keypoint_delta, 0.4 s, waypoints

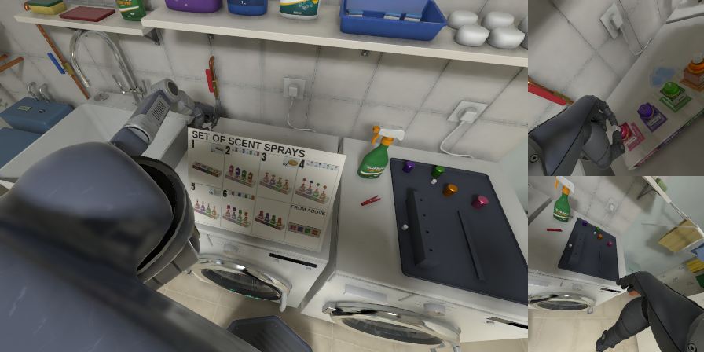R 463 420 -47, 0 100 0, 63 0 78, 96, tips 15 -12 123, 21 106 124, 4 106 125, -13 107 122, -28 104 102. L -206 581 680, 0 100 1, -61 1 -79, 2, tips 17 -34 106, 19 -57 107, 7 -45 63, -10 -43 56, -22 -41 51. Base. Head 39 52. Camera 674, 0 79 62, 100 0 0

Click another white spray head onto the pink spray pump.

R500500501t500500500 L501509500502500502496501495t501486494i503515490m500501500r500500500l501501501 B500500500
